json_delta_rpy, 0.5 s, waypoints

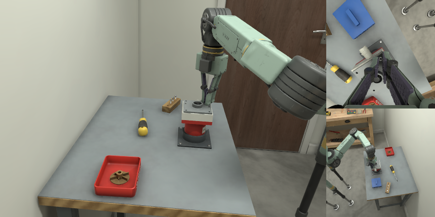R 589 -149 138, 0 0 -100, -72 70 0, 8. Base. Camera 820 630 473, -10 -90 -43, -100 9 4

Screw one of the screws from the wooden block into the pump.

{"arm": {"position": {"x": 1.6, "y": -6.5, "z": -1.1}, "rotation": {"roll": -0.1, "pitch": 0.3, "yaw": -68.7}, "grip": 0.05}, "base": {"forward": -0.1, "left": 0.0, "turn_left": 0.0}}
